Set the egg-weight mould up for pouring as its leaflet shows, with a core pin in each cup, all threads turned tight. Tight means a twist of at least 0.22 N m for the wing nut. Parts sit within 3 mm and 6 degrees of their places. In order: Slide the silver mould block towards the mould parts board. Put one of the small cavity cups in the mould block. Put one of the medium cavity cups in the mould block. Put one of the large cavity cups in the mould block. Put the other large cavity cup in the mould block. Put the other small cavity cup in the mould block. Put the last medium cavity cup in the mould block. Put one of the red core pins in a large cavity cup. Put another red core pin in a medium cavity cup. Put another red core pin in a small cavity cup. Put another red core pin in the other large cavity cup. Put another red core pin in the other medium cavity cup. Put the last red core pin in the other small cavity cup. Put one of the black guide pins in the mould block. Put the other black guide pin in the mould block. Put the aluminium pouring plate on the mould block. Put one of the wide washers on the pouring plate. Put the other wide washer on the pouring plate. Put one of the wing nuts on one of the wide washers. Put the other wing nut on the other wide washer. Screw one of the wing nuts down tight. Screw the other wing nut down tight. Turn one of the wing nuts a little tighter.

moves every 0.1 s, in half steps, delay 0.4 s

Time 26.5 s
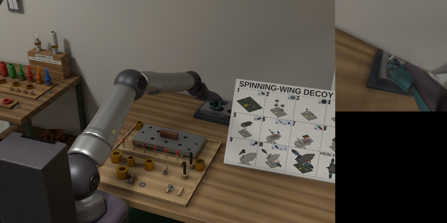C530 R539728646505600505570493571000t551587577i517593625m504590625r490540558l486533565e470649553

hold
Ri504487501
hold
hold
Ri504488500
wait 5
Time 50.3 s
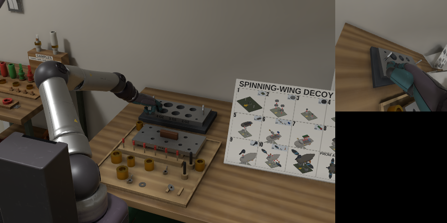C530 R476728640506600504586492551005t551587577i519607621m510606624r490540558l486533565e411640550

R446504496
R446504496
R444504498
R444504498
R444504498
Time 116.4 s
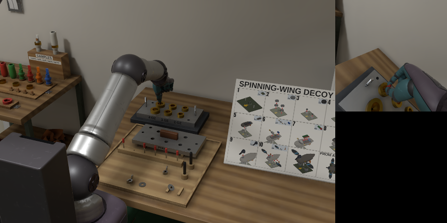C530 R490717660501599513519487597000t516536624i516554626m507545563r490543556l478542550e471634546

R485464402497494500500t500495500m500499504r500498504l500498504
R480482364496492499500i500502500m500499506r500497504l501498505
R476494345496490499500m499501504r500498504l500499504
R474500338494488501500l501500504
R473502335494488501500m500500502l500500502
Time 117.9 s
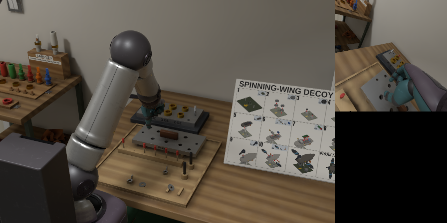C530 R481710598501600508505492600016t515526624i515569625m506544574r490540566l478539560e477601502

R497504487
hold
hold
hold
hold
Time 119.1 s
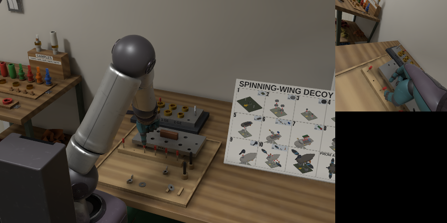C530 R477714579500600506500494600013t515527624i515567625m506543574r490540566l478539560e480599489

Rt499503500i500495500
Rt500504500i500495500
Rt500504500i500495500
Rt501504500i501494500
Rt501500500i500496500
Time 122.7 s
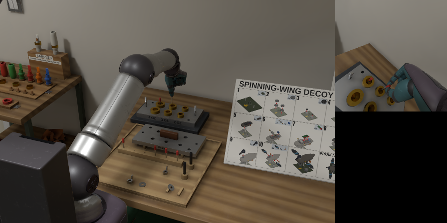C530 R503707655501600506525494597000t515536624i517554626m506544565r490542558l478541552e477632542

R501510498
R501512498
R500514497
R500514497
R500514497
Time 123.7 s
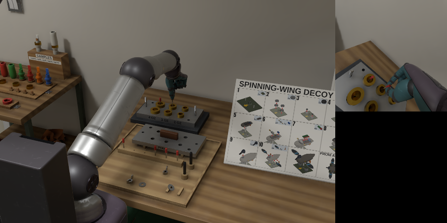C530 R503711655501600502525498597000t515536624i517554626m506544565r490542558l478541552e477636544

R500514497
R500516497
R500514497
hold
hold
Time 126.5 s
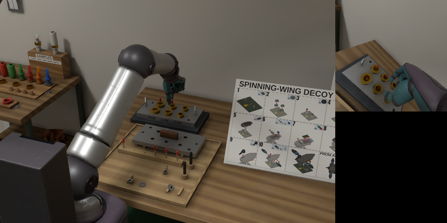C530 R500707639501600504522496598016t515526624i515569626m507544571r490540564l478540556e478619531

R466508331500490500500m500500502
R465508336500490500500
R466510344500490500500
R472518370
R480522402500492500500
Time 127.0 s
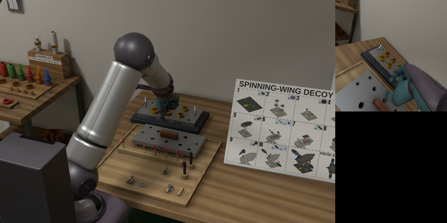C530 R494709607501600505515495599016t515526624i515569626m507544573r490540566l479539559e478604508

R487520440
hold
hold
hold
hold
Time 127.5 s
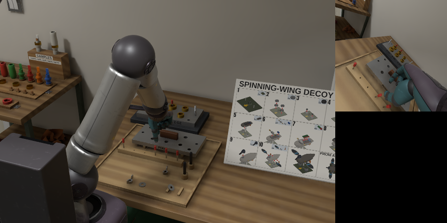C530 R488711579501600506510494599016t515526624i515569626m507544574r490540566l479539559e480598487

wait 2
R498514499500500503500t500504500i501494500
R498528499
R498538499t500504500i501493500
R498536499t500504500i500494500
R498526499i500494500
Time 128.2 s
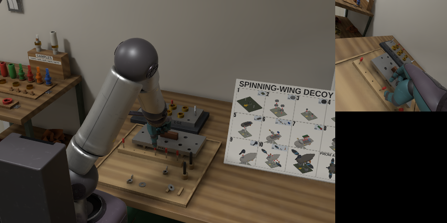C530 R487713575501600506508494600016t515526624i515569626m507544574r490540566l479539559e481599484

Rt499503500i500494500
Rt500504500i501493500
Rt500504500i501493499
Rt500504500
R500498497t500502499i501495498
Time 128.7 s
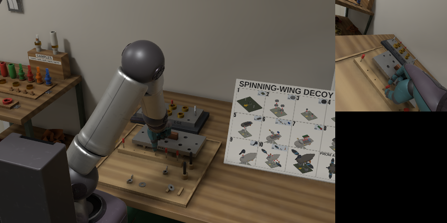C530 R487719575500600506508494600005t515532624i516559626m507544575r490540566l479539559e485602488

Rt501508497i502491497m500500498r500500498l500501499
R500494497t501513495i502487495m500500497r500500497l501500497
R498472499i502486495m500500497r500500497l501501497
R500446503t502512496m500500497r500500497
R511414527m500500497r500500497l501500498
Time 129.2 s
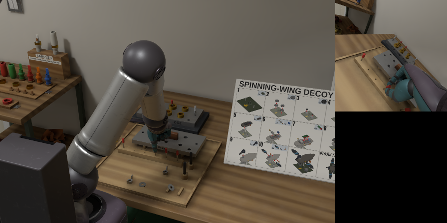C530 R487720575500600506508494600000t515534625i516553626m507544575r490540566l479539559e485602488

R522400558500502500500m500500497r500500497l500500498
R538410599500508500500m500500497r500500497l500500498
R549434629500512500500
R556464648500516500500m500500497r500501497l500501498
R560486656500516500500
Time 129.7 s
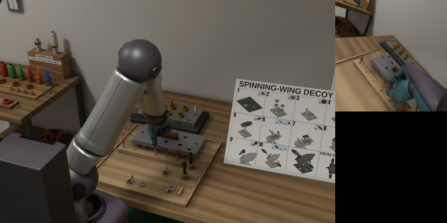C530 R487713576500600506508494600000t515535624i516552626m507544570r490540562l479540556e482600485

R560500659501516498500m500500497l500501498
R562508660501516498500e516568631
R562510660501516498500m500501498r500501499l500501499
R562512660501516498500
R561512658501514498500
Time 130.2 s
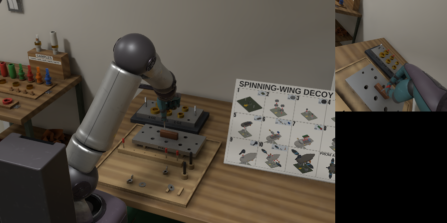C530 R497701600500600505515495599000t515535624i516552626m507544566r490541558l479540552e480601498

R558514652501514498500r499501499
R549522626501512498500
R537528593501510498500
R523524553
hold
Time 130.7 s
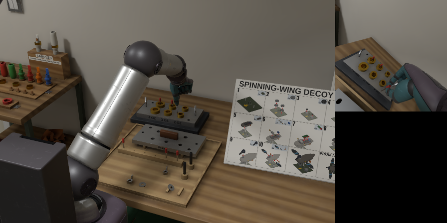C530 R509703631500600505525495597000t515535624i516552626m507545563r490542557l478542551e483616523

R505504507501502498500
hold
hold
hold
R501500498503500500500
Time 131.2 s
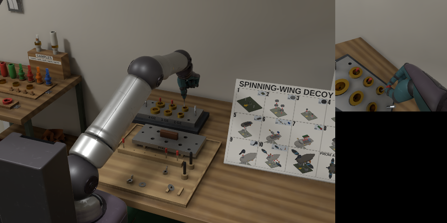C530 R515707650501600505531495595000t515535624i516552626m507545563r489542556l478542551e483633538

R501500498507500498500
R501500498510500498500
R501500498510500498500
R501502496
R501506498
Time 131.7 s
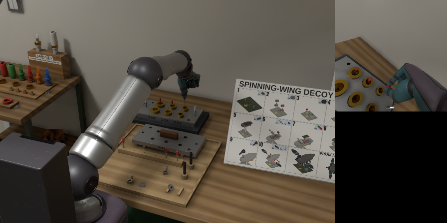C530 R516707650501600505531494595000t515535624i516552626m507545563r489542556l478542551e483633539

R500510497
R500514497
R500514497
R500514497
R500514497
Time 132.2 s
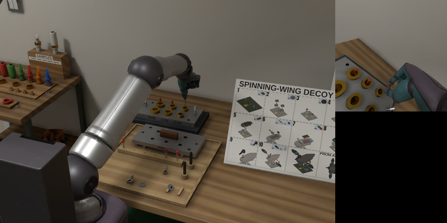C530 R516708650503599510531489594000t515535624i516552626m507545563r489542556l478542551e483632537

R500514497t503513496i502488495r500501500
R500514497
R500514497
R500514497
R500514497
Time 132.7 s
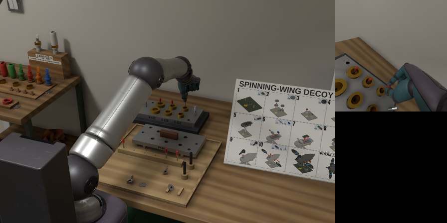C530 R516711650503599510531489594000t515535624i516552626m507545563r489542556l478542551e484633538

R500514500
R500514500
R498512499
R500508497
hold
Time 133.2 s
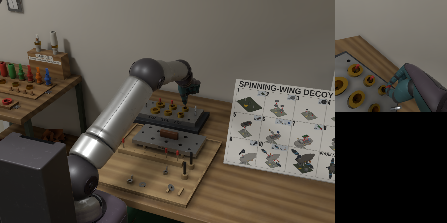C530 R516714650503599510531489594000t516535624i516553626m507545563r490543556l478542551e484634539

hold
hold
Rt502511497i502489496
Rt501505499i501495499
R500496497t500499500i500501500
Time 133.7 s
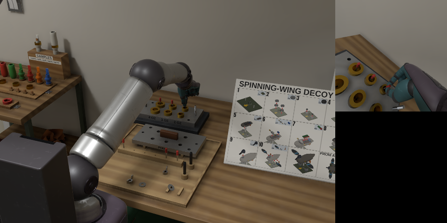C530 R516716650503599510531489594000t516535624i516553626m507545563r490543556l478542551e484635539

R500492497t500497500i500502500
R499472494t500495500i499505500
R497454485t500489500i498518500m500499504r500499502l500499501
R487452447500498500500t500488500i498520499m500498507r500498506l500499503
R476464404499496502500t500495500i499515499m500498505r500499504l500499503
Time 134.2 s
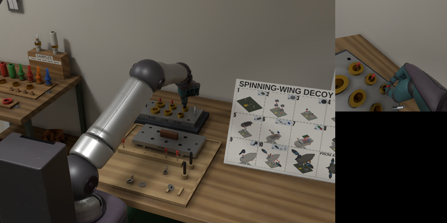C530 R516716650503599510531489594000t516535624i516554626m507545563r490543556l478542551e484635539

R468482367497492500500t500502500i500503499m500498504r501497504l501498505
R463492347497492500500m500499503r500498504l501499503
R461500340497490500500m500500502l500500503
R460502339497492500500m500500502r500500502l500500502
R461504337496490502500i500499500m500501502r500501501
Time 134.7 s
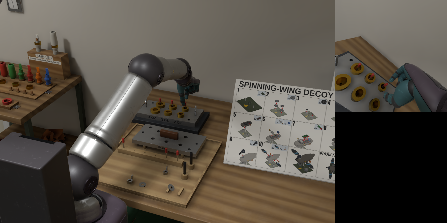C530 R515710645503599510530489595020t515522624i515571626m507543569r490541561l478541554e483627534

R459502336496490502500r500501501l501500501
R459504336496490502500r500501501l501500501
R458502338496492502500m499501501
R460504342497492500500
R462504349497492500500
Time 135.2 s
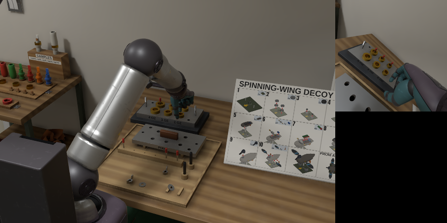C530 R508710615502600509525491596015t515525624i515569625m507542572r490540565l478539558e483609513

R470512374497492500500
R476518404496492502500
R485518443
hold
hold
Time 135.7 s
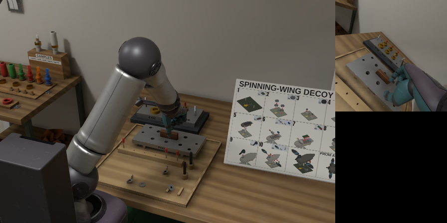C530 R500710584502600507520492598016t515525624i515569625m506543574r490540566l479539559e483600489

R498500496500500500500
hold
hold
R498512499t500505500i500495500
R498526499
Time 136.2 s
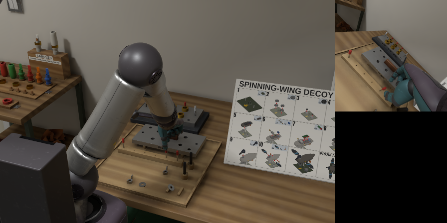C530 R497713571501600506517494598016t515525624i515569625m506543574r490540566l479539559e484600480

R498536499t500505500i500495500
R500536497t499504500i500495500
R500524497t499504500i500495500
Rt500504500i501494500
R500504497t500505500i500494500
Rt500505500i500494500
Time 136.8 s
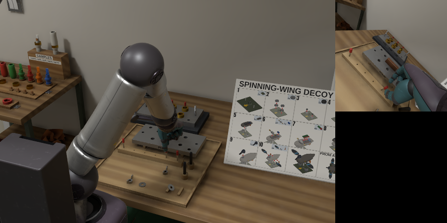C530 R497716571501600506517494598009t515530624i515564626m506543574r490540566l479539559e485601482

Rt500505500i501494500
Rt501503499i501496499
Rt501507497i502491496m500500499r500500499l500500499
R498496499t501512495i502487494m500500497r500500497l500500497
R498474499t501514495
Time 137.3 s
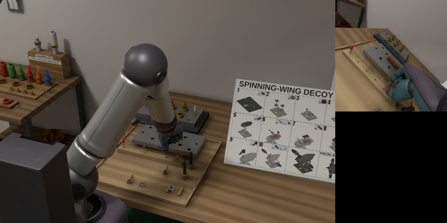C530 R497719571501600506517494598000t515536625i516557626m506543574r490540566l479539559e487602484

R499446504t501514495i502487495m501500497r500500497l501500497
R495416527m501500497r500500497
R491400558t502513496m500500497l501501498
R483410598m500500497r500500497l500500498
R478434630
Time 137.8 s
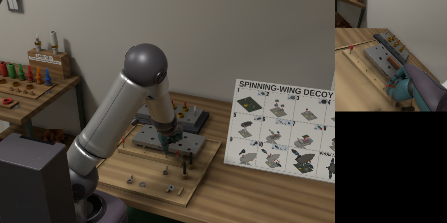C530 R497719571501600506517494598000t515537624i516555625m506544571r490540563l479539557e486602484

R474462653m500500497r500501497l500500498
R474484663e488524630
R474498666m500500497e490536637
R474506666501502498500m500501498r499501499l500501499e490546637
R474510666e488556636
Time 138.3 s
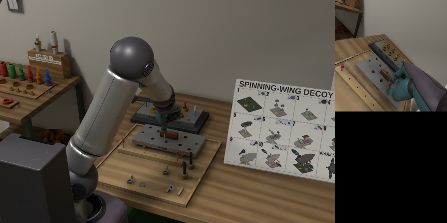C530 R495703583501600506517494598000t515538624i516555626m507544567r490540559l479540553e479598486

R473512664e487566632
R474512663m500501499r500501499l500501499
R476514654
R479520628
R485526597
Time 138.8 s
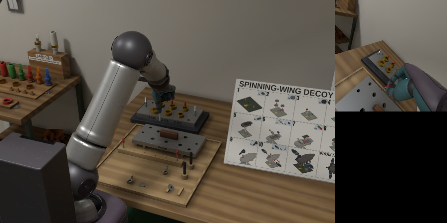C530 R490702616500600505517495598000t515538624i516555626m507545564r490542557l479541552e477604511

R492522556
hold
hold
hold
hold
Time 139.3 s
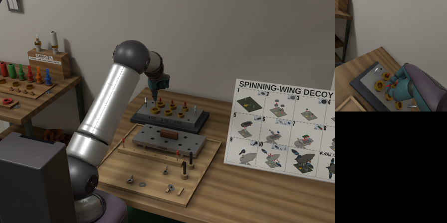C530 R486705644501600505517495598000t515538624i516555626m507546563r490542556l478542551e474619533

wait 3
R501498496497500500500
R501500496
hold
R501504496
R501508496
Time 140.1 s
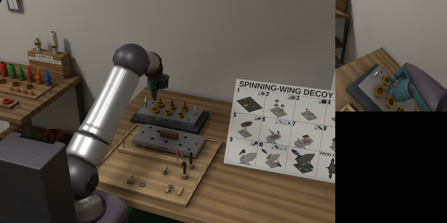C530 R485707648501600506517494598000t515538624i516555626m507546563r490542556l478542551e474622536

R503512497
R501514498
R501514498
R500514497
R500514497
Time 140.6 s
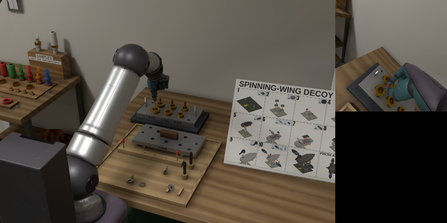C530 R485708647501600505517495598000t515538624i516555626m507546563r490542556l478542551e474622536

R500514497
R500514497
R500514497
R500514497
R500514497
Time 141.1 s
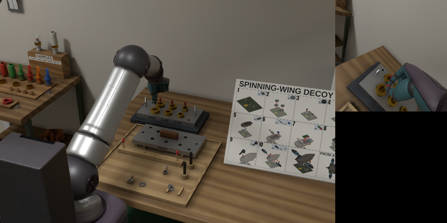C530 R486711647501600505517495598000t515538624i516555626m507546563r490542556l478542551e474623537

R500514497
R500514497
R500512497
hold
hold
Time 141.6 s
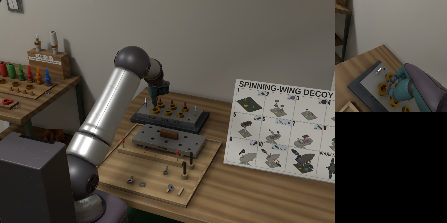C530 R485714647501600505517495598000t515538624i516555626m507546563r490542556l478542551e474624538

hold
R501498498t502511496i502487495
R501496498t501505499i501494498
Rt500499500i500501500
R500490497t500498500i500503500
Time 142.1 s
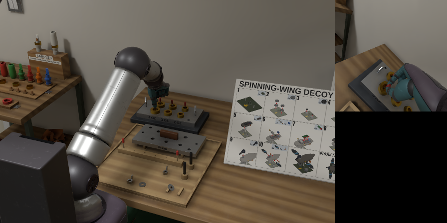C530 R485716647501600505517495598000t515538624i516555626m507546563r490542556l478542551e474625539

R501472496t500496500i500504500
R496452489t500488500i499513499m500500502r500498502l500499501
R482446456500494500500t500490500m500498506r500498506l501498505
R463450420500488500500i499508500m500497506l500499504
R448470384500482500500m500500505l500499503
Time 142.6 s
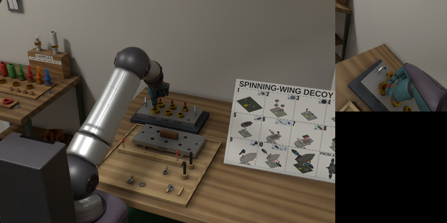C530 R485716647501600505517495598001t515535624i516557626m507546563r490542556l478542551e474625539

R439488364500478500500m500501504r500500502l501498503
R434502354500476500500i500499500m500501504r500500502
R434508351500476500500m500500502r500500502l501499502
R432510350500476500500m500500502r500500502l500500502
R432510350499476502500r500500502
